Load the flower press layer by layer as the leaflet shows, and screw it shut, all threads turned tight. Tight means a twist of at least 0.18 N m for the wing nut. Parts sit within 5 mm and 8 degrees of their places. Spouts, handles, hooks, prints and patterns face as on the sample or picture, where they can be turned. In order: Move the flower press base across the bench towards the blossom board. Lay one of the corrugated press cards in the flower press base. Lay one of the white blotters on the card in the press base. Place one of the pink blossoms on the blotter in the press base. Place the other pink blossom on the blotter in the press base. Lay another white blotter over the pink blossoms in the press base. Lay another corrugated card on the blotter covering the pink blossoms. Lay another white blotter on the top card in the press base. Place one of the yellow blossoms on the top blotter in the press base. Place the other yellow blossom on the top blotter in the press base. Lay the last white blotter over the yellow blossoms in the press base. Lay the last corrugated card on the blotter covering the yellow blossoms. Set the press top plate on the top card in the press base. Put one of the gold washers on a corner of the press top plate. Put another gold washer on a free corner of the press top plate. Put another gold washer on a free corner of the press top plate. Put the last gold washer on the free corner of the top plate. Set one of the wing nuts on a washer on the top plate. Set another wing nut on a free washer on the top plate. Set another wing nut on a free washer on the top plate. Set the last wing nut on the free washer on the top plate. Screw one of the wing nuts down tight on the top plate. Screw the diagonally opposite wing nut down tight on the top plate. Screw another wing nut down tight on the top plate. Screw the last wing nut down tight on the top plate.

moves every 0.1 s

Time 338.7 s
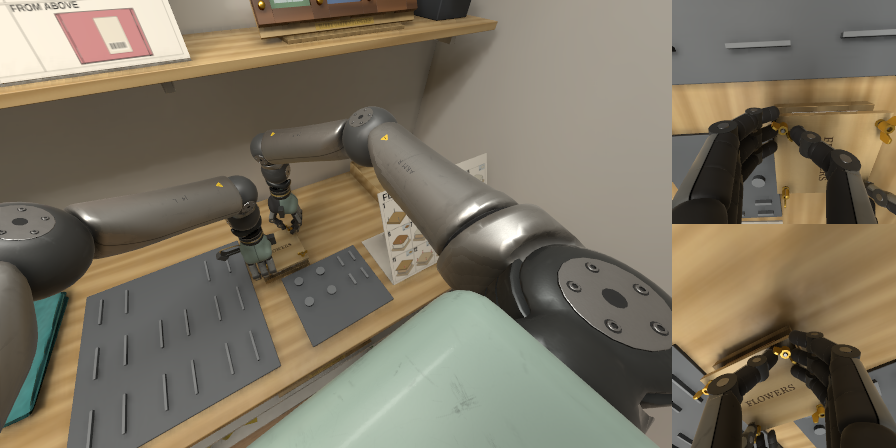C549 R460660386499600500600501497014t500484645i523515646m500516647r477514646e517557347 L448660345501600501462500593013t500516645i523486647m500485647r477486646e424551282 E466549

R500499497500551500500
R499498498499551500500
R499498498499550500500
R499498497500545500500m500497499
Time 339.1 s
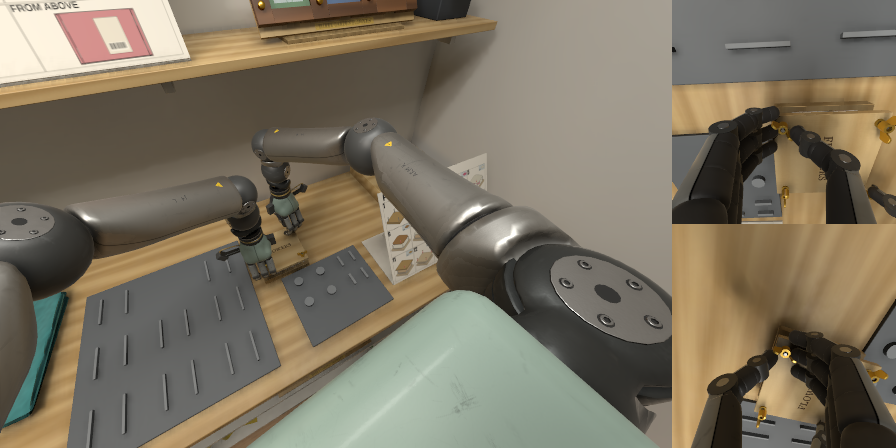C549 R460660386499600499569500428014t500484645i523515646m500516647r477514646e518561346 L448660345501600501462500593013t500516645i523486647m500486646r477486646e424551282 E466549

R500498497500525500500
R500499497500507500500
hold
hold
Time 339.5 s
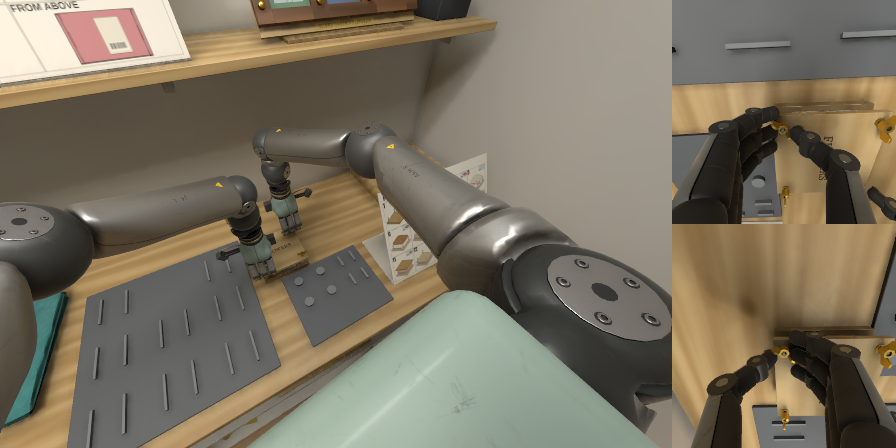C549 R460660386499600499551500414014t500483645i523515646m500515647r477514646e518563347 L448660345501600501462500593013t500516645i523486647m500486646r477486646e424551282 E466549

R499498498500512500500i500498500r500499500e493497497 L500499498500512500500i500501500m500501500e500506500
R499498498500525500500t500503499i500499500m500498499 L500499498500525500500t500495498i500503499m500502499r500502499
R499498498500529500500t500506498i500498499m500496499r500498499e493500498 L500499498500529500500t500491497i500505499m500504499r500504499e501505501
R500499498500529500500 L500499498500529501500t500490496i500505498m500506498r500505498
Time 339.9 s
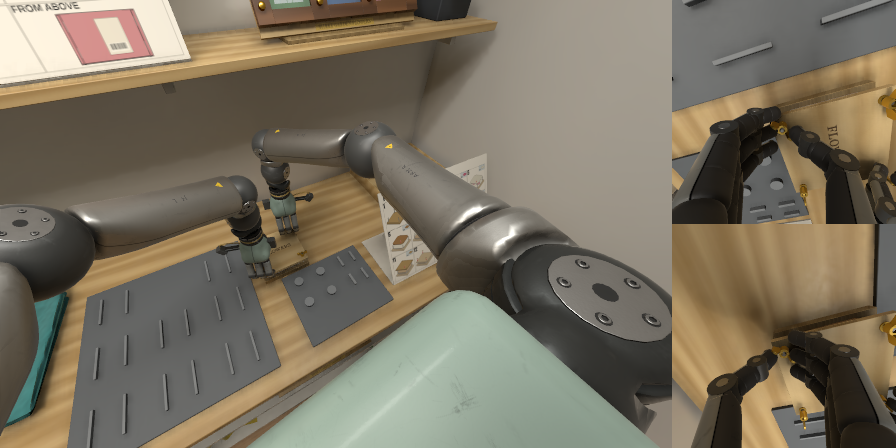C549 R460660386499600499525500403013t500484645i523513646m500514647r477513646e517562346 L448660345501600501490499600012t500514644i523488646m500485647r477488646e423552282 E466549

R501498498500529500500t500505499i500499500e494500499 L500499498500529500500t500493497i500503499r500503499e502501501
R501498498500529500500t500502499 L500498498500529500500t500496499m500507498e502502501
R501498498500529500500i500501501m500497499e495500498 L500499498500529500500t500498499m500505498e500503500
R500499498500529500500 L500499498500528500500t500498500i500499501r500500501e502503501
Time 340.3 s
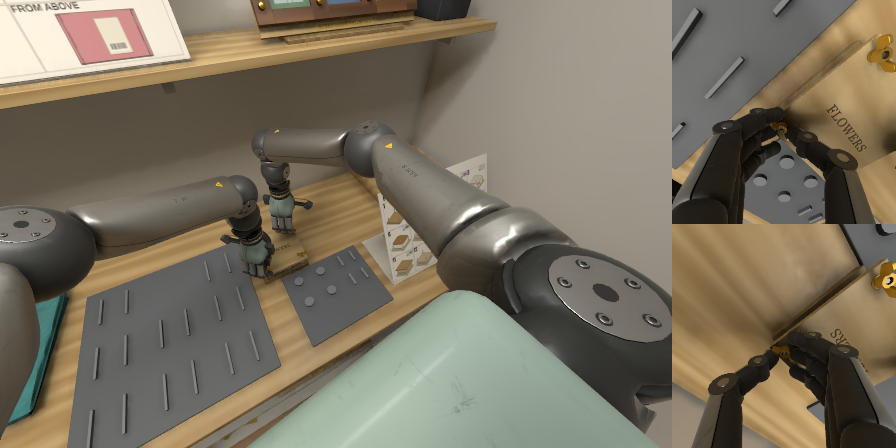C549 R460660386499600499486499401012t500485645i523513646m500515647r477512646e518562346 L448660345500600501529499596010t500512644i523491645m500485647r477490645e423552282 E466549

R500498498500529500500e493501499 L500499499500529500500t500498500m500505499r500499501
R500498498500529500500 L500499499500529500500t500499500m500504499e503503501
R500499498500528500500 L500499498500529500500t500501500i500499500r500498500
R501499498500529500500e494500498 L500499498500528500500m500504499e499503500
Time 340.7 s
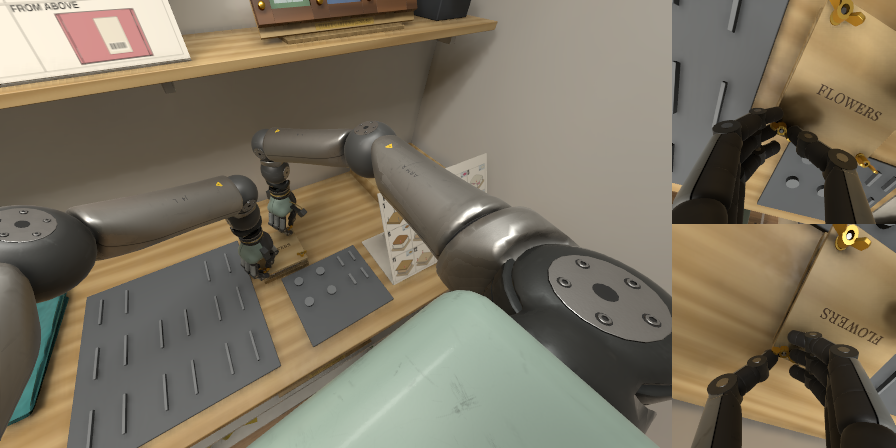C549 R460660386499600499441499419013t500484645i523513647m500514647r477512646e518562346 L448660345501600501571499571011t500513644i523490646m500485647r477489646e424551282 E466549

R501498498500529500500t500503499 L500499498501522500500i500499500
R500498498500528500500t500504499i500499499e495500498 L500499498500514500500i500499500
R500499498500527500500m500496498 L500499499500507500500
R500498498500523500500t500505498r500499500 Lt500499500m500504498
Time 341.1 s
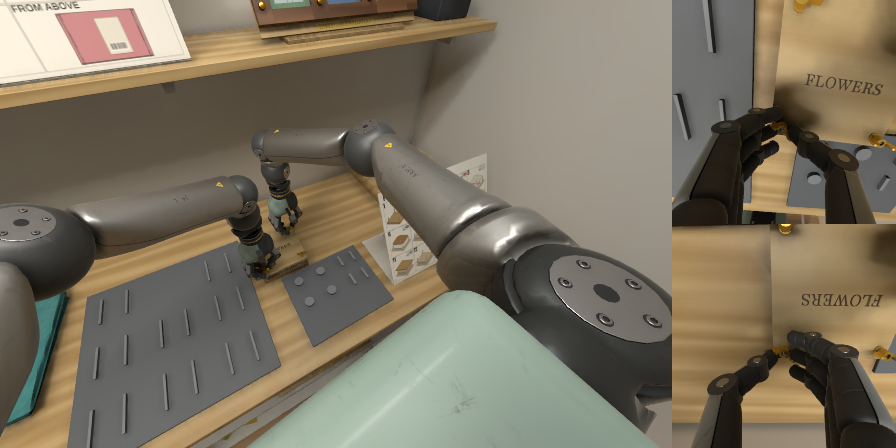C549 R460660386499600499416499446012t500484645i523513646m500514647r477512646e518562346 L448660345500600501585499553012t500514644i523489646m500485647r477488646e424551282 E466549

R500498497500513500500
R500498497500504500500 Lr500501500
Lt500498500i500501500
Lt500498499m500505499
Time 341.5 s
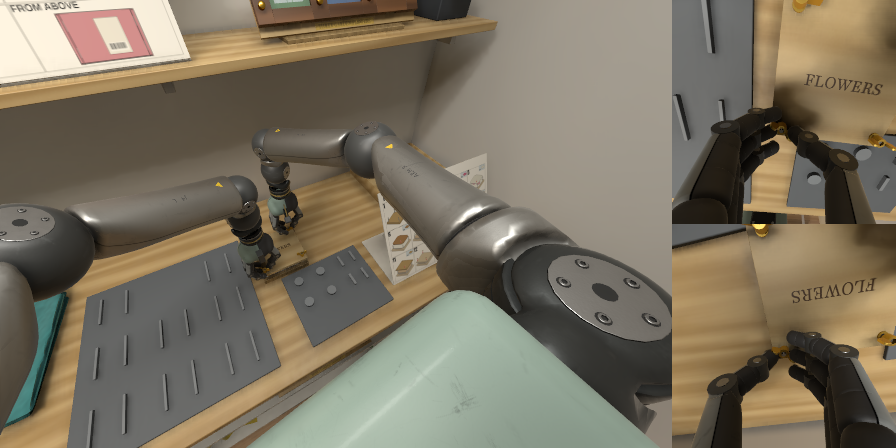C549 R460660386499600499408499461012t500484645i523512646m500514647r477511645e518562346 L448660345501600501585499552011t500513644i523489646m500484647r477488646e424551282 E466549

R500498497500498500500t500504499m500497499 L500499498500498500500m500504499
R500498497500486500500t500501500m500499500e494495498 L500498498500486500500t500500499i500499500m500501500
R500496497500472500500t500501500m500499500 L500497498500473500500t500501500m500500499r500499500
R500491498501459500500t500501500m500501500 L500492498501460500500i500498500m500499500
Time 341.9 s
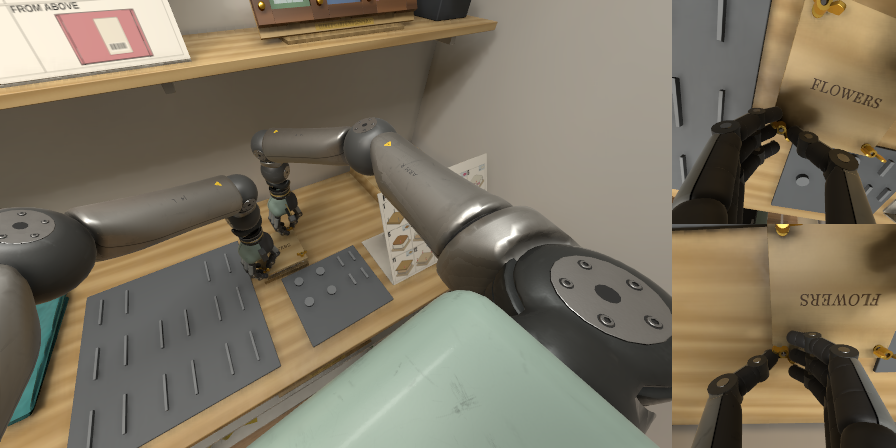C549 R460660385499600499415499448012t500484645i523512646m500514647r477511645e517560346 L448660345501600501576499565011t500513644i523489646m500484647r477489646e423553282 E466549

R501488498501450500500t500500499m500501500 L500488498501450500500t500502501
R502486498500447500500t500499500r500501500 L499486498500446500500i500498500m500500501r500498500
R503486498500446500500t500499500i500501501r500502501 L499486499500446500500t500502501m500501500r500498501e500503501
R503490499500446500500i500502501 L499491500500446500500m500502500e503501501
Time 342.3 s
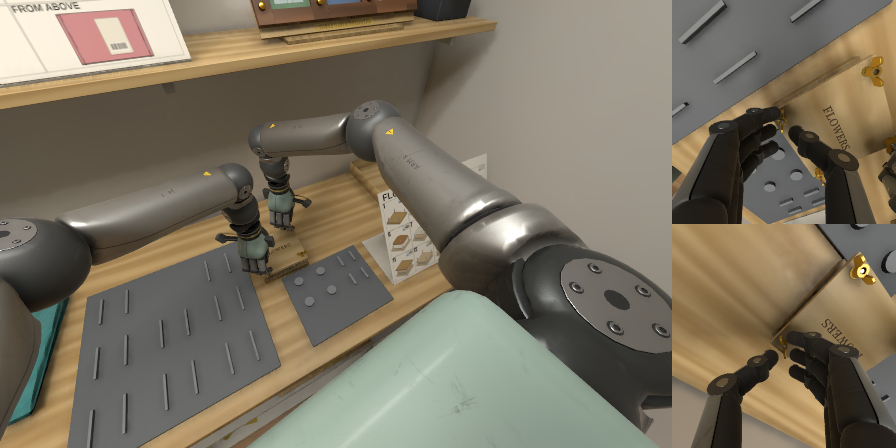C549 R460654385499600499483499401012t500484644i523512646m500514647r477512646e519553347 L448654345500600501502499600013t500515645i523487646m500484647r477487646e420555281 E466549

R503495498500445500500r500502501e494486497 L499496500500445499500e503501502
R502498497500446500500e495491499 L499498500500446499500t500501500i500499501r500499500e504500502
R502498498501445500500e497498499 L499499500500445500500e505503501
R502499498501445500500r500501500e498502499 L500499500500445500500e505504500
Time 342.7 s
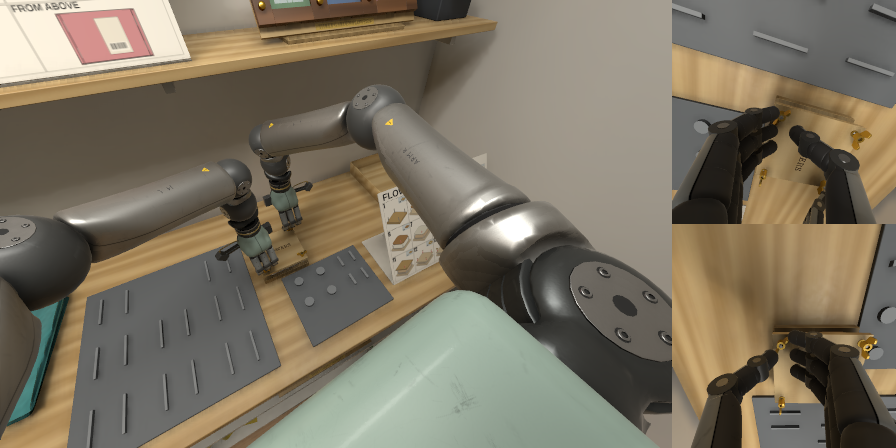C549 R461653385499600499562500421012t500484644i523514646m500514647r477514647e518548347 L448653346500600501427500569013t500516645i523486647m500485647r477486646e421555281 E466549

R503498499500445500500e498502499 L499499500501445500500e503502501
R503498498500445500500e498501499 L499499500501445500500e503500500
R502499498500445500500e497503499 L499499500500445500500e506504501
R502498498501445500500e498502499 L499498500500444499500e504504502
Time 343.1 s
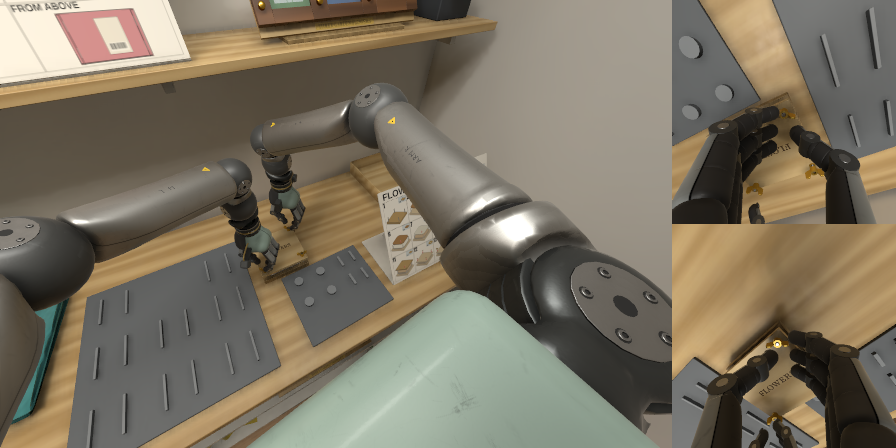C549 R462653385499600499598501483012t500484644i523514646m500514647r477514647e519547347 L447653347500600501400500503013t500516645i523485647m500485647r477485646e422555282 E466549

R502498498501446500500e499501499 L500499500500445499500e505502501
R502498498500445500500e498500500 L499499500500446500500e506501502
R502499498500449500500 L499498500500450500500e505502500
R501499498500468500500 L499499499501468500500
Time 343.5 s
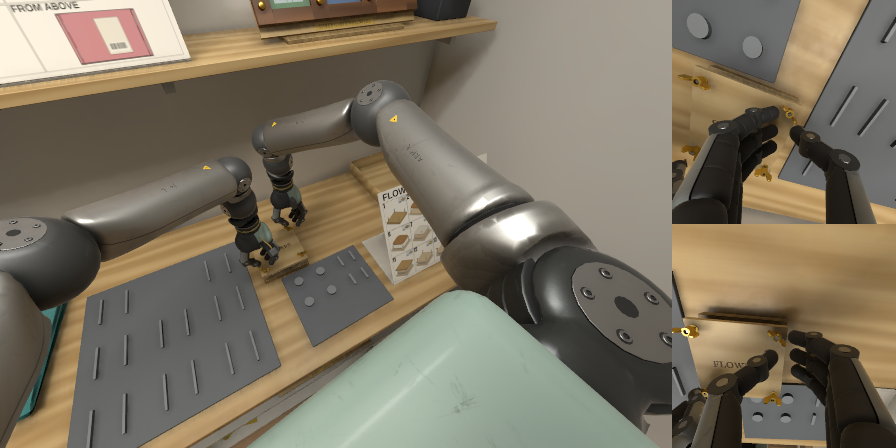C549 R463653385499600499574501567012t500484644i523514646m500514647r477514647e520546347 L447653348501600501436501423013t500516645i523485647m500485647r477485646e422555282 E466549

L500499498500488500500
hold
hold
hold
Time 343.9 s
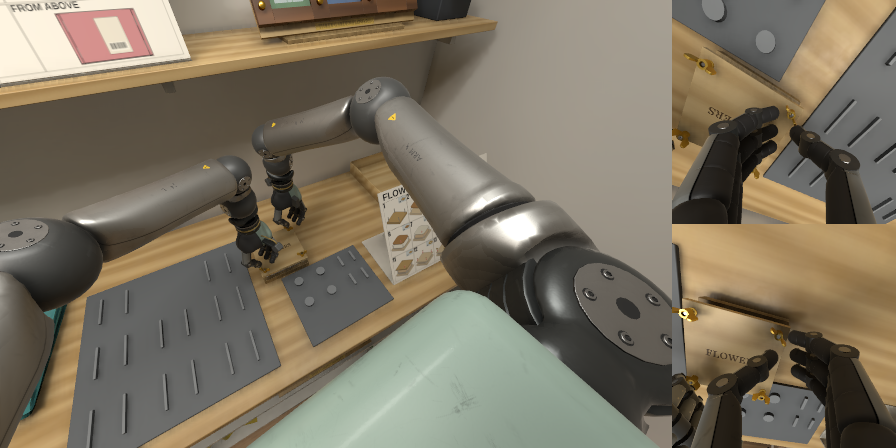C549 R463653385499600499567501574012t500484644i523514646m500514647r477514647e519545347 L447653348501600501445501416013t500516645i523485647m500485647r477485646e423556282 E466549

hold
hold
R494503499500495500500 L500503492501499500500
R489508500500490500500 L500508488501497500500
R492511500 L499510491
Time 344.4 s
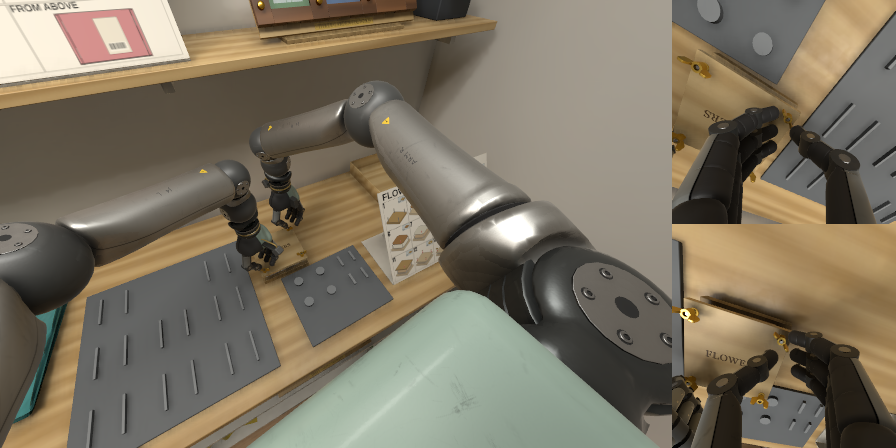C549 R460655386499600499562502579012t500484644i523514646m500514647r477514647e516547346 L447655345500600501447501415013t500516645i523485647m500485647r477485646e419557281 E466549

R497511499501498500500 L499511496
R500510498 L501510498
R501508499500504500500 L502508498500504500500
R501505499500524500500 L500505498500524500500
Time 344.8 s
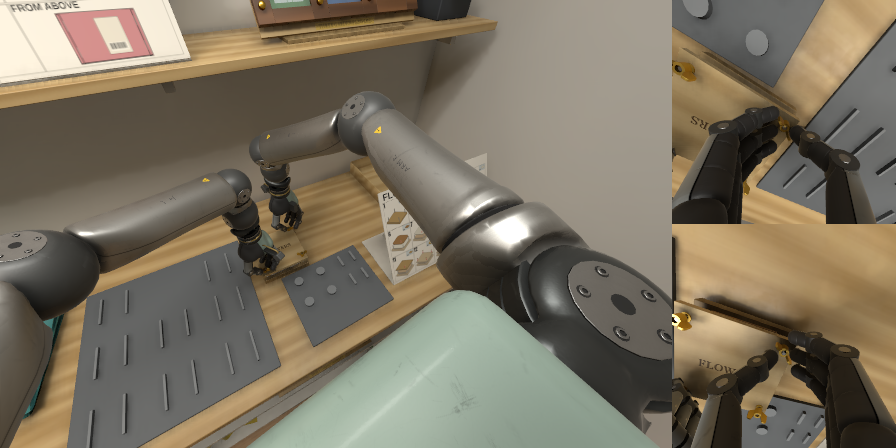C549 R460659386499600499562501578012t500484644i523514646m500514647r477514647e514550346 L447659345501600501445501416013t500516645i523485647m500485647r477485646e420560281 E466549

R500501498500542500500 L499502498500542500500
R500499498500532500500 L499499499500532501500
L500498499500512500500
hold
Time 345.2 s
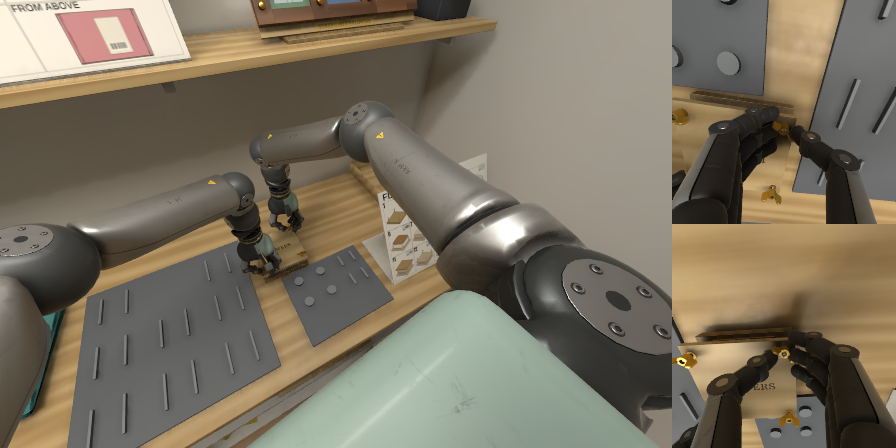C549 R460660386499600499588501547013t500484644i523514646m500515647r477514647e515554346 L447660345500600501416501445013t500516645i523485647m500485647r477485646e421558281 E466549

R500499498500500500500t500500501
R500498498
R501498498500502500500t500499500i500499500r500498500 L500499498500501500500i500502500m500502500r500501501
R501498498500512500500t500503499m500498500 L500499498500512501500t500497499i500502499m500502499r500501500e504494502
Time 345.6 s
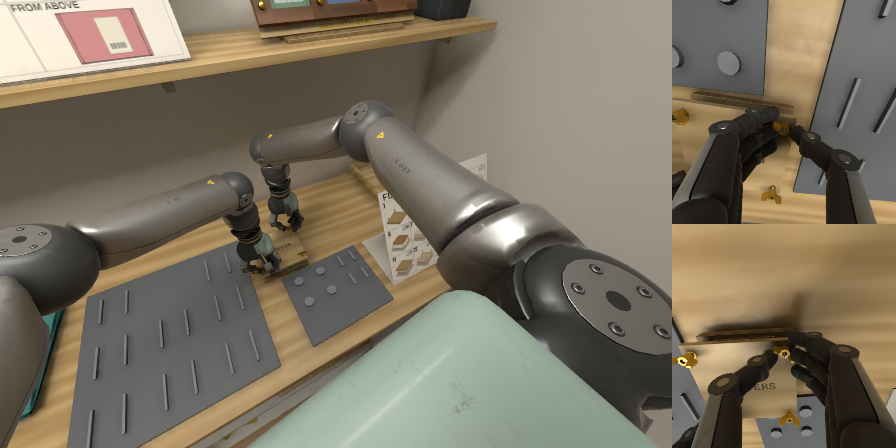C549 R460660386499600499589501546014t500483645i523514646m500515647r477514647e515553346 L447660345501600501416501446014t500517645i523486647m500485647r477485647e421558281 E466549

R500499498501522500500 L500499498501522501500t500494498i500503499m500504499r500503499
R500498498500522500500i500499500m500497499e496506498 L500498498500522500500t500495498m500503499r500501499
R500498498500518500500 L499498499500518500500t500495498r500501499
R500499498500516500500t500503499 L500499499500515500500t500495498m500504498
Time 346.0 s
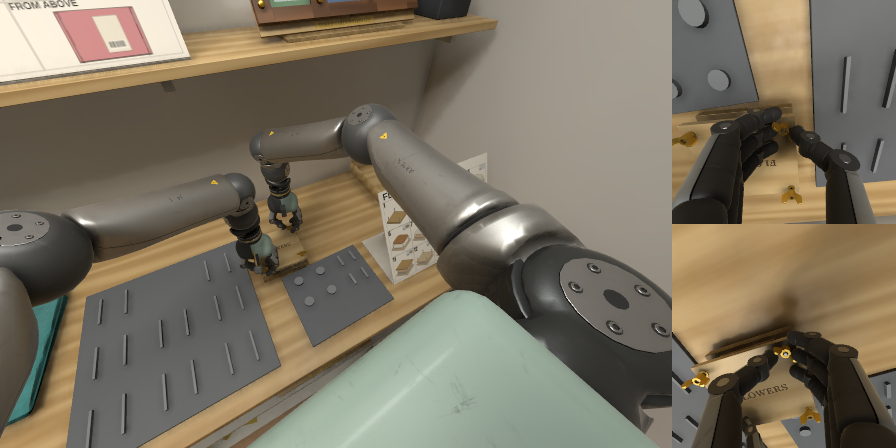C549 R460660386499600499598501517014t500484645i523513646m500517647r477513647e516555346 L447660345500600501403500474013t500516645i523488646m500485647r477487646e422553282 E466549

R500499498500515500500t500503499i500499500 L501499497500515500500t500494498r500501500
R500498498500515500500i500499499m500495498r500499499 L501498498500515500500i500501500r500501500
R500498498500515500500t500504498 L500498498500515500500t500492497i500502499m500505498
R500498498500515500500i500499499 L500498498500515500500r500501499
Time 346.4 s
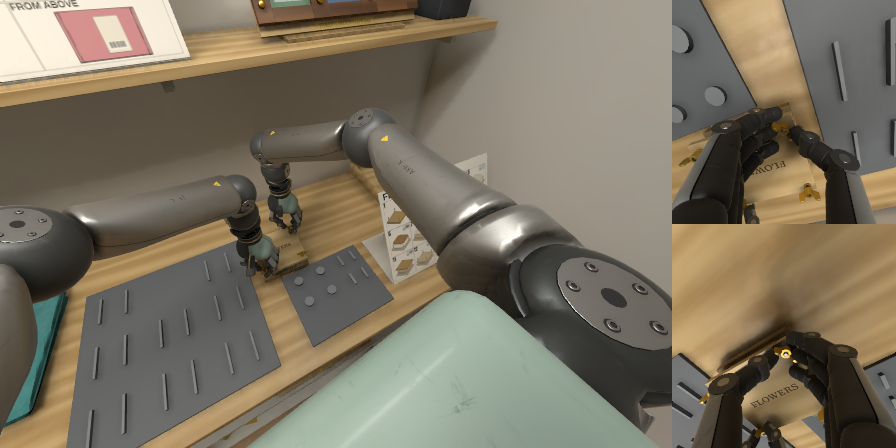C549 R460660386499600499600501494014t500485645i523512646m500517647r477512646e517557346 L447660345500600501400500496012t500515645i523489646m500485647r477488646e423551282 E466549

R500498498500515500500 L500498498500515500500m500506498e501504502
R500498498501516500500t500503499 L500498499500516500500r500501500
R500498498501516500500m500494498 L500499499500515500500
R500498498500515500500 L500498498501515500500
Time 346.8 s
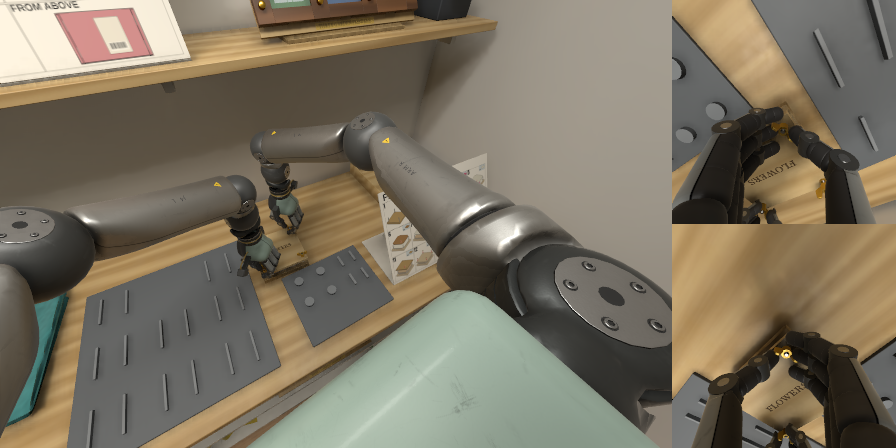C549 R460660386499600500596501472014t500485644i523511645m500517647r477511646e517558346 L447660345500600501402500519011t500515645i523490645m500485647r477489645e423552282 E466549

R499498498500515500500 L501498498501515500500
R499498497500515500500 L500498498500515500500t500494498e501504502
R499498497500515500500 L500498498500516500500t500495498
R500498498500516500500 L500498498500515500500
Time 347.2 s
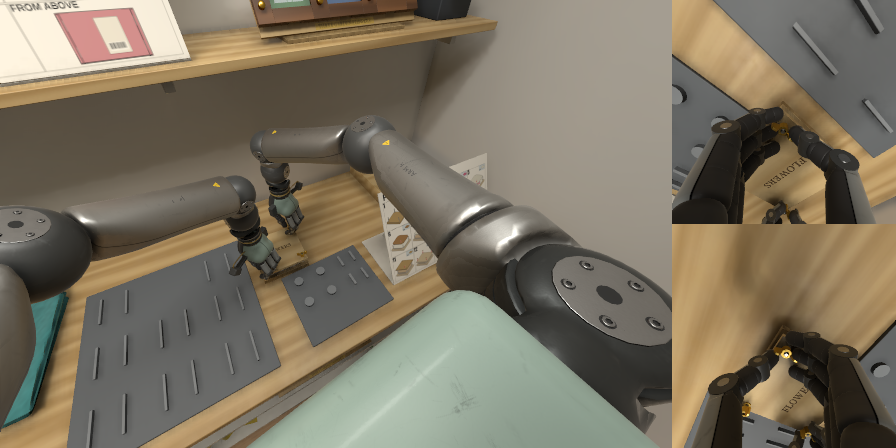C549 R460660386499600499587500451014t500485644i523511645m500517647r477511646e517560346 L447660345501600501409500542012t500515645i523490645m500485647r477489645e423551282 E466549

R500498498500515501500 L500498499500514500500r500499500
R500498497500511501500 L501499499500511500500e503505502
R500498497500507500500 L501498498500508500500
R499498497500506500500 L500498498500506500500
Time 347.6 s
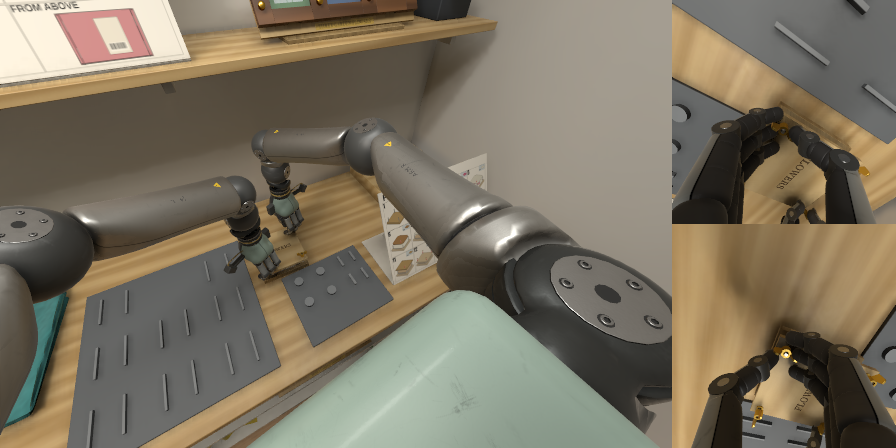C549 R460660386499600499578501438014t500485645i523511645m500517647r477511646e517561346 L447660345500600501416500555012t500515645i523490645m500485647r477489645e423552282 E466549

R499498497500506500500 L500498498500505500500
R500498497500505500500 L500498498501505500500t500494498r500501500e500504500
R500498498500506500500e495503498 L501498499501506500500
R499498498500510500500 L500499499500509500500
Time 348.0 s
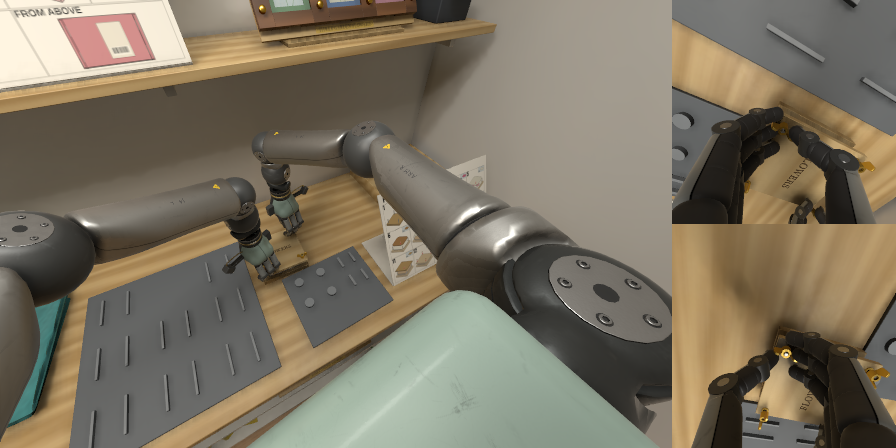C549 R460661386499600499573500432014t500485645i523511645m500517647r477511646e517562346 L447661344500600501421500562012t500515645i523490645m500485647r477489645e422554282 E466549

R499498497500513500500 L501499498500513500500
R499498497500515500500 L501498498500515500500
R500498497500515500500e494499498 L501498498500515500500t500495498r500499500e504504501
R500498498501515500500 L501498499500515500500m500505498
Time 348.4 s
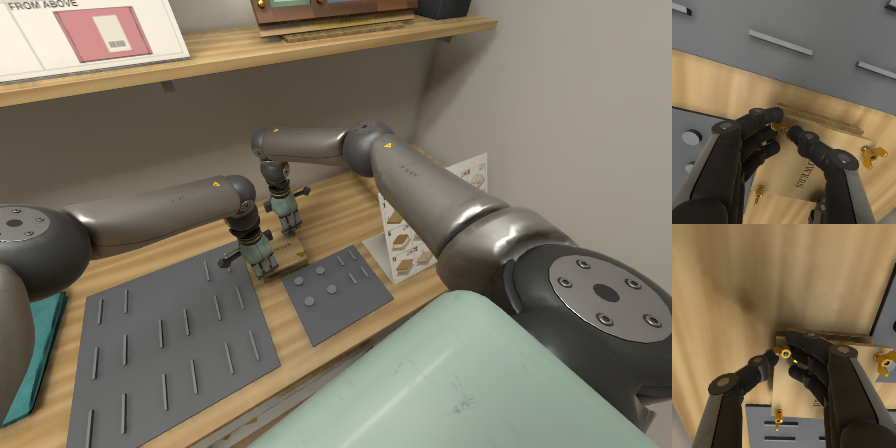C549 R460660386499600499558500419014t500485645i523511645m500517647r477511646e517561346 L447660344500600501435499576012t500515645i523490645m500485647r477489645e423552282 E466549

R500498498500515500500 L500499499500515500500t500496498
R499498497500516501500 L500498498500516500500
R499498498500516500500e495500497 L501498498501516500500m500507498e501504501
R500498498500515500500 L501498499501515500500t500494498r500501500
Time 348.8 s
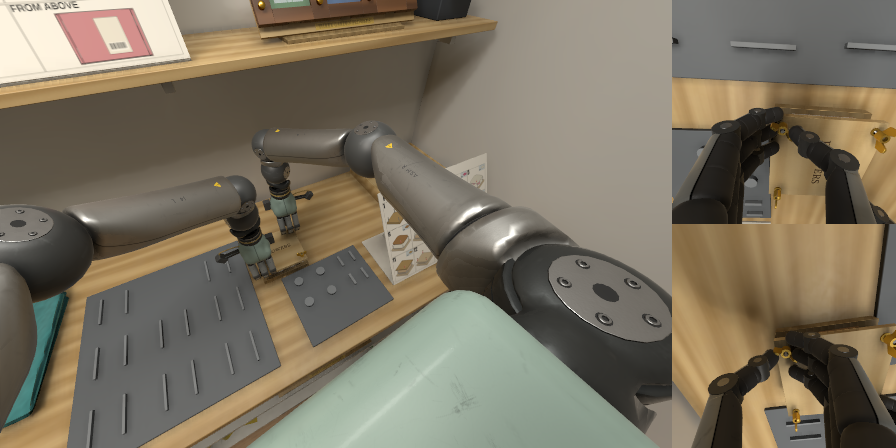C549 R460660386499600499536500407014t500485645i523511645m500517647r477511646e517562346 L447660345500600501456499590012t500515645i523490645m500485647r477489645e423552282 E466549

R499498497500516500500 L500498499500515500500
R499498497500516500500 L500498499500515500500
R500498498500515500500 L501498498500514500500e503501501
R500498498500512500500 L501498498500512500500t500496498m500507498
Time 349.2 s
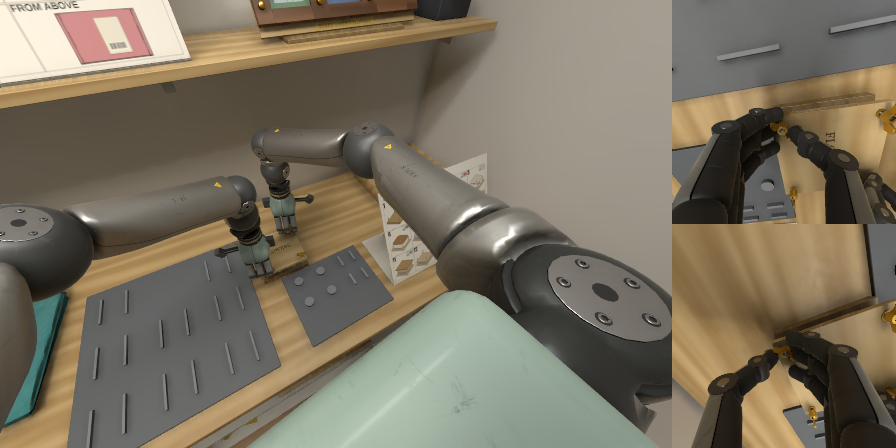C549 R460660386499600499517499401015t500485645i523511645m500517647r477511646e517562346 L447660345500600501474499597012t500514645i523490645m500484647r477489645e423551282 E466549

R500498497500507500500e495498498 L500498498500508500500m500506498r500499500e501505501
R499498497501506500500 L500498498501505500500t500497499
R499498498500506500500 L501499498501505500500i500499500
R500498498500505501500 L501498498500505500500
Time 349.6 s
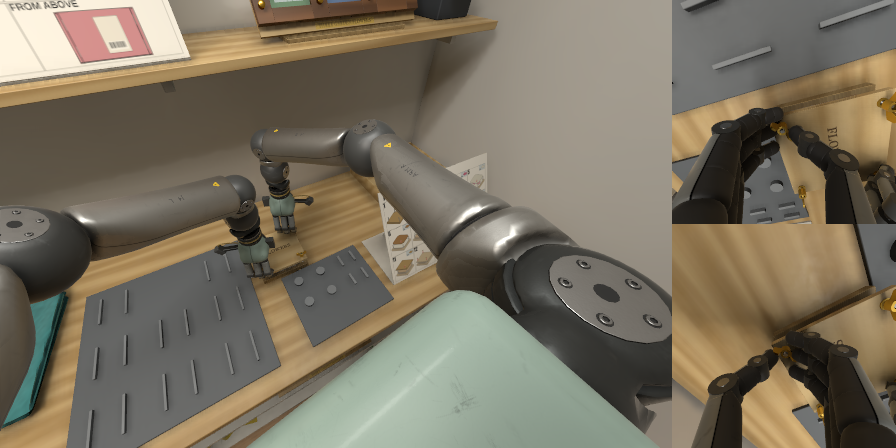C549 R460660386500600499504499400015t500484645i523511645m500517647r477511646e517562346 L447660345500600501487499599013t500515645i523490645m500484647r477489645e423552282 E466549

R500498498500505501500e496498499 L501498499500505500500
R500498498500506500500 L501499499500505500500
R499498498500506500500 L501499498500505499500
R499498497500505500500 L500498498500505499500t500496498i500501500
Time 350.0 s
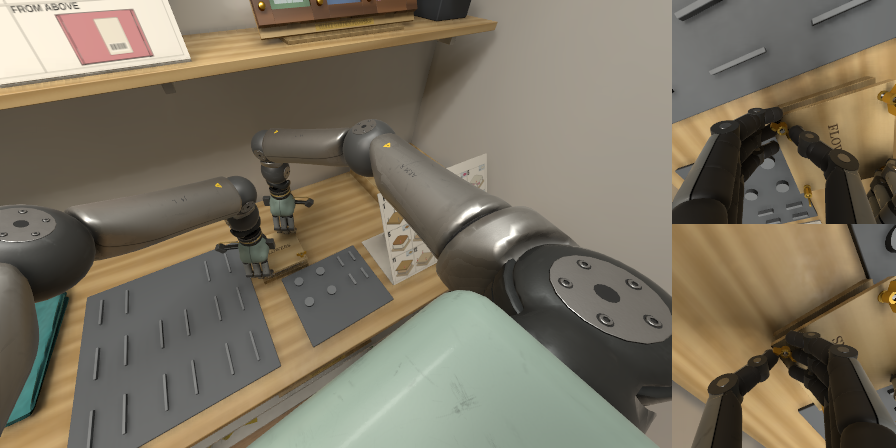C549 R460660386499600499497499400015t500484645i523511645m500517647r477511646e517561346 L447660345500600501494499600013t500515645i523489645m500484647r477489645e423551282 E466549

R499498498501505500500 L500498498500506500500
R499498498501506500500 L501499498501505500500e500504500
R499498498500506501500 L501499498501505500500
R499498498500506501500 L501498498500505500500m500508497
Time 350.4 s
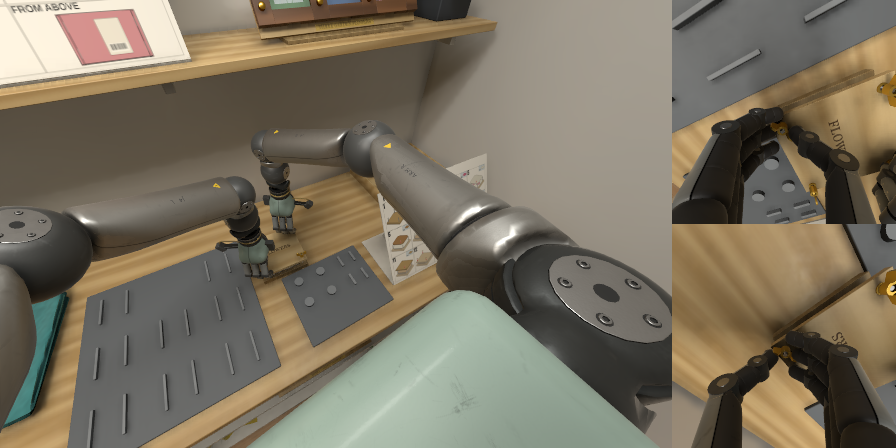C549 R460661386499600499489499401015t500484645i523511645m500517647r477511646e517562346 L447661345501600501502499600013t500515645i523490645m500484647r477489645e423552282 E466549

R500498498500506500500 L501498498500505500500t500495498r500501500e502504501
R500498498500505500500 L501498498500506500500e501506501
R500498497500505500500 L500498498500506500500
R500498497500506500500 L500498498500505500500m500507498
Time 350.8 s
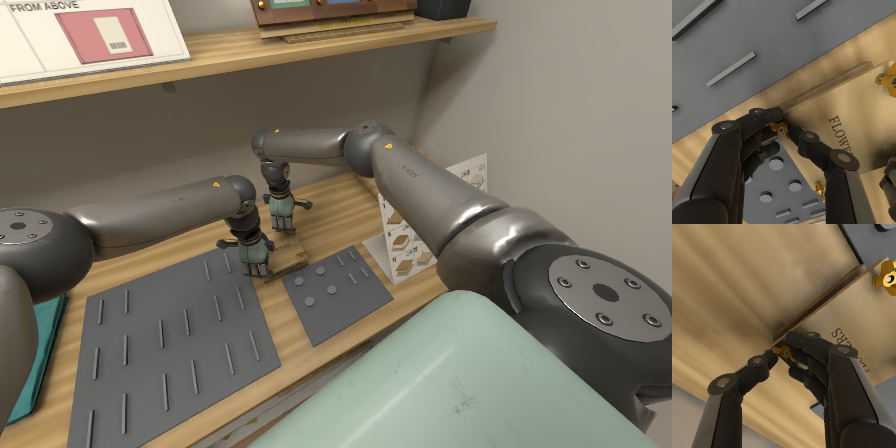C549 R460660386499600499482499402015t500484645i523511645m500517647r477511646e518562346 L447660345500600501510499600012t500515645i523490645m500485647r477489645e423552282 E466549

R500498498500507500500 L500498498500506500500
R499498498500510500500e493497497 L501498498501509500500
R500498498500500500500e495502497 L500499498500500500500
R500498498
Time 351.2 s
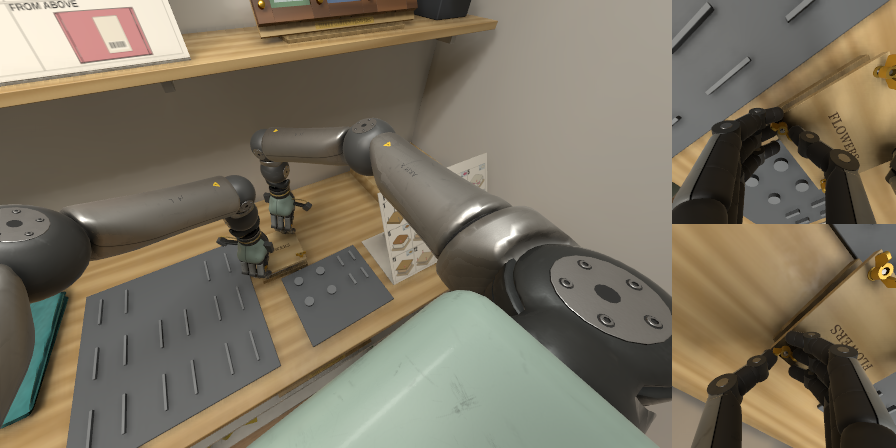C549 R460660386499600499477499403017t500483645i523511645m500518647r477511646e517561346 L447660345500600501516499599012t500515645i523490645m500485647r477489645e423552282 E466549

hold
hold
hold
hold
R500500498500498500500
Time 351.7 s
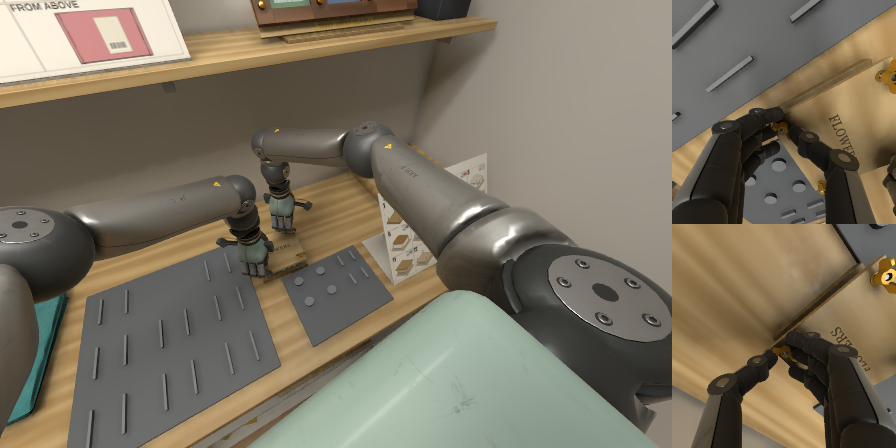C549 R460660386500600499479499402016t500484645i523511645m500517647r477511646e517562346 L447660345500600501514499599012t500514644i523490645m500485647r477489645e423552282 E466549

R500503498500495500500 Lt500497499r500499500
R500504498501496500500
R500505498
hold
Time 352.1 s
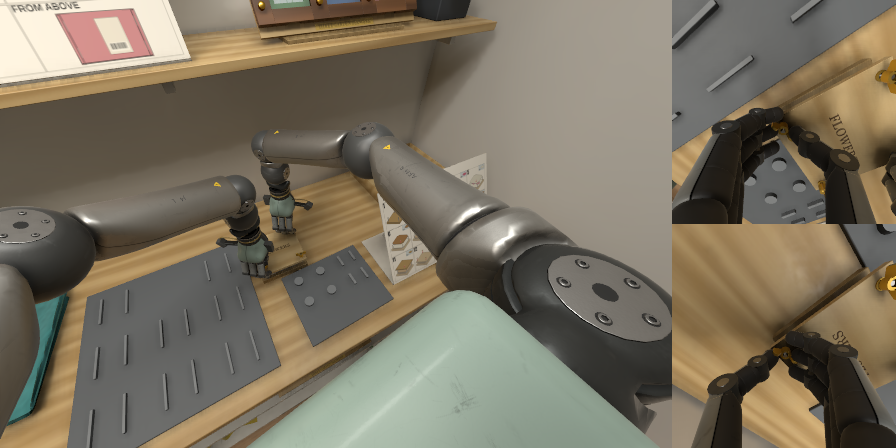C549 R460661386499600500485500401014t500485644i523511645m500516646r477511646e517562346 L447660345500600501514499599012t500515645i523490645m500486647r477489645e423552283 E466549

hold
L502499498500505499500
R500505498 L503498498501510499500
L503498498501512499500
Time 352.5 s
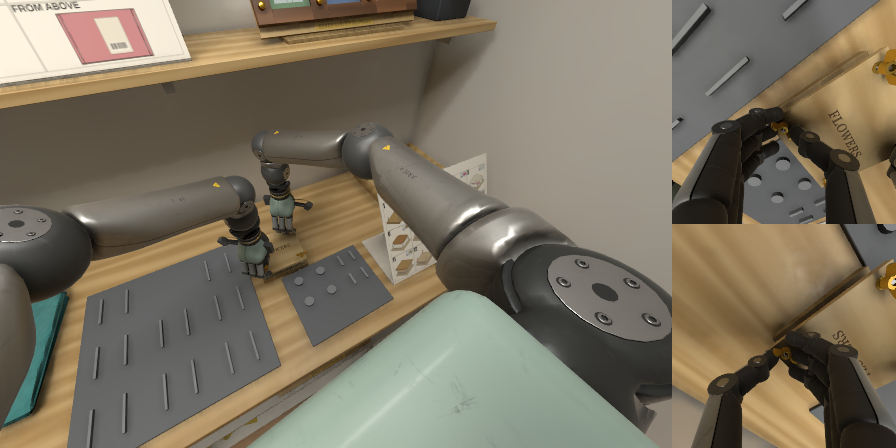C549 R460661386499600500485499401014t500485644i523511645m500517646r477511646e517563346 L447660345501600502523498597012t500515645i523490645m500485647r477489645e423552282 E466549

L502499498500513500500e501505500
L502499498500513500500
L501498498500513500500
L501498499500513500500
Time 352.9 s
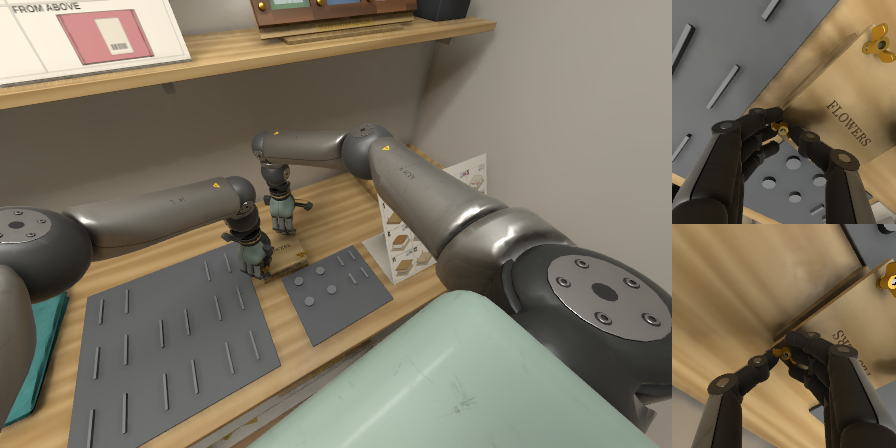C549 R460661386499600499485499401014t500485644i523511645m500517646r477511646e516563346 L447660345500600501541499591013t500515645i523490645m500485647r477489645e423552282 E466549

L501499499500513500500
L501499498500513500500i500499501m500506498e502501500
L501498498500513500500e500504500
L501499499500513499500
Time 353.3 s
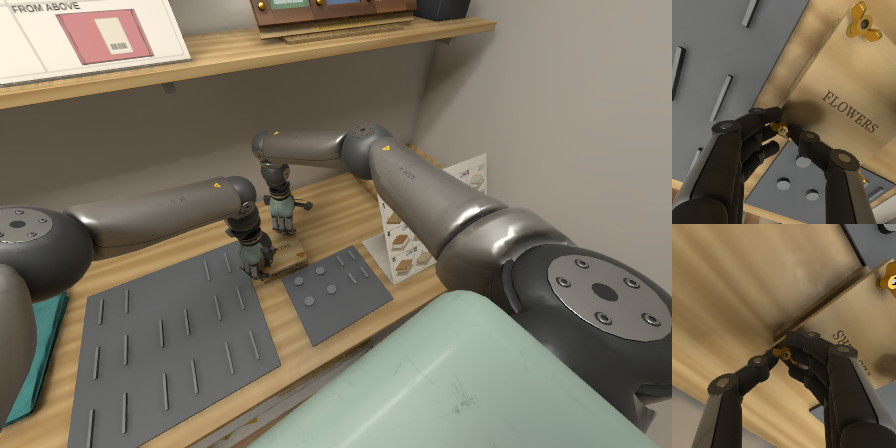C549 R460661386499600499485499401014t500485644i523511645m500517646r477511646e516563346 L447660345500600501558499582013t500515645i523489646m500485647r477489645e423552282 E466549

R500504498 L501499499500513499500
L501498498500513500500t500497499
L501499498500513500500e501502501
L501499499500513500500e500507501
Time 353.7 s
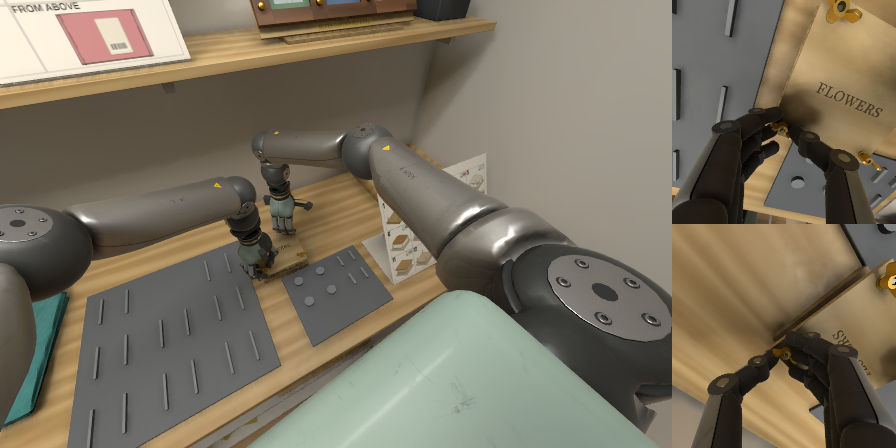C549 R460661386499600499485499401014t500485644i523511645m500517646r477511646e516563346 L447660345501600501572499569013t500515645i523489646m500485647r477489645e423551282 E466549

L500499499500513500500m500506498r500499500
L500498498500513500500
L500498498500512500500
L500499499500509500500t500498499
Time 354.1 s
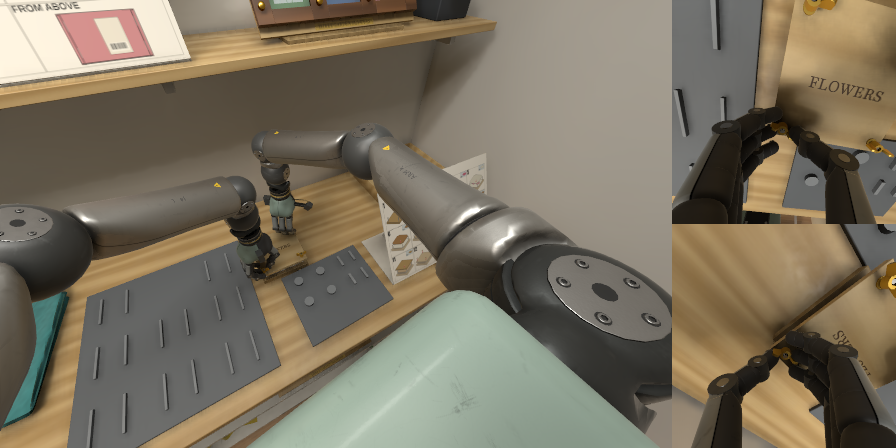C549 R460661386499600499485499401014t500485644i523511645m500517646r477511646e516563346 L447660345501600501582499557013t500515645i523489646m500484647r477488646e423551283 E466549

L501499499500506500500t500496499m500505499
Le501504501
hold
L499500499500500500500t500495498m500507498r500501500
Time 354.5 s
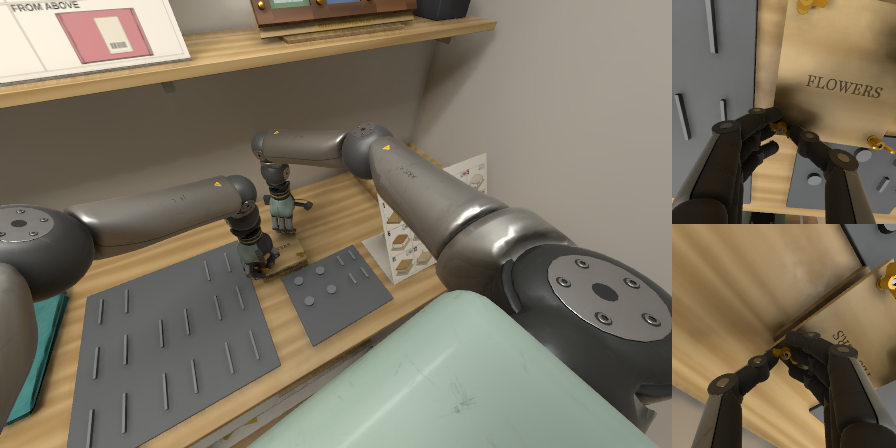C549 R460661386499600500485499401014t500485644i523511645m500517646r477511646e516563346 L447660345500600501584499554014t500515645i523489646m500483648r477488646e423552283 E466549

hold
hold
hold
hold
R500501498500487500500 L500498498500487500500m500506498
